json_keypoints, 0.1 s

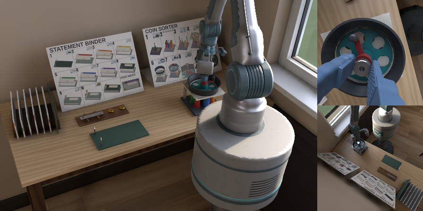R 443 -79 161, 0 -1 -100, -85 53 0, 27. Base. Camera -825 689 1076, 74 -32 -59, -37 -93 3
{"arm": {"points": [443.6, -77.5, 280.8, 463.1, -91.1, 160.9, 423.7, -66.3, 160.8]}, "base": [0.0, 0.0, 0.000]}

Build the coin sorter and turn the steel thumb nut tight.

{"arm": {"points": [447.8, -73.8, 279.7, 457.7, -90.1, 159.7, 437.6, -58.1, 159.6]}, "base": [0.1, -0.1, 0.000]}
